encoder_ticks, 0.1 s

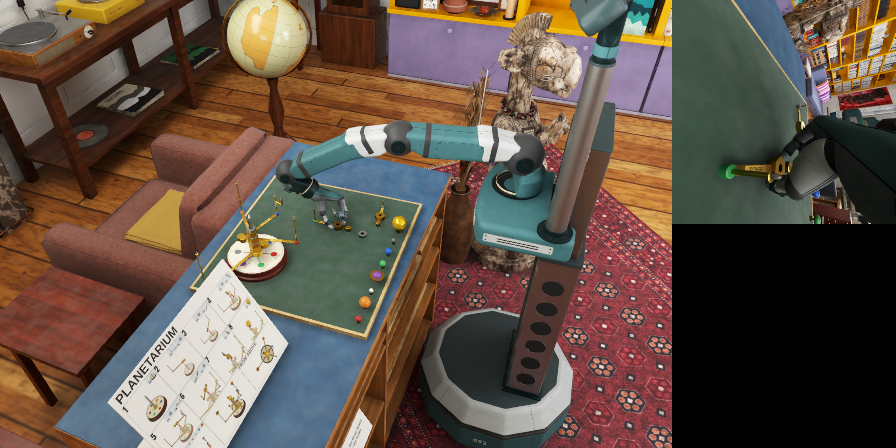R joints -13 78 40 108 136, 568 131 31, -37 35 -86, -68 -73 0, 12, tips 15 28 124, 15 67 125, 7 44 73. Torso joints 668. Base. Camera 32 1404 1241, 29 -69 -66, -93 -36 -4
1899,2931,2509,3281,3593,12,15,28,124,15,67,125,7,44,73,668,0,0,2048

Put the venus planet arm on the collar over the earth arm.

1899,2918,2520,3283,3593,0,17,47,119,18,48,119,7,44,70,668,0,0,2048
